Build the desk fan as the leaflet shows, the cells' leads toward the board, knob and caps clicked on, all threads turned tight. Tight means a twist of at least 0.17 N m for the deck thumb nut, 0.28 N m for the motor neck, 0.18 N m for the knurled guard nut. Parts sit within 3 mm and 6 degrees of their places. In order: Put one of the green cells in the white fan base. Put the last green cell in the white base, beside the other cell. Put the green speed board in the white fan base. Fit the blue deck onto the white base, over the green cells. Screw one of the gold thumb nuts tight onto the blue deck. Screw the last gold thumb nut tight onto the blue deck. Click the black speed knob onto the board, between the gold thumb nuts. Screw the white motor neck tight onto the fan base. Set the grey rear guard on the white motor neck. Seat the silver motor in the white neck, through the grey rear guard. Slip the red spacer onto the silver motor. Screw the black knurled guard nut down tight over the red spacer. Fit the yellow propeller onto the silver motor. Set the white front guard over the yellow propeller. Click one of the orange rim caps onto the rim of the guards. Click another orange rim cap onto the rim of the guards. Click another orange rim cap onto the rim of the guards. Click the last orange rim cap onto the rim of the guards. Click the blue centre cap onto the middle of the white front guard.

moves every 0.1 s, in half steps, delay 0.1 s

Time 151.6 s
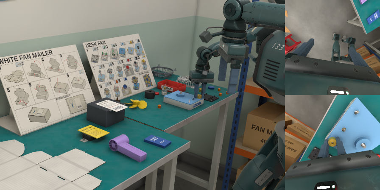C519 R578665721500600500400500491022e646580732 L563591533500600501497499600110e617536480

R500502500502534500500
R500502500502534500500
R500502500502532500500
R500502500502526500500
Re500506502
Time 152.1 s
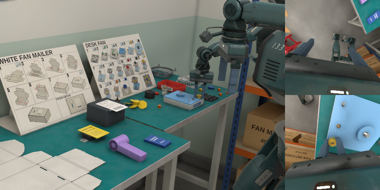C519 R578665721500600500402500519022e646580732 L563591533500600501497499600110e617536480

hold
hold
R500502500500502500510
R500502500500502500509
hold
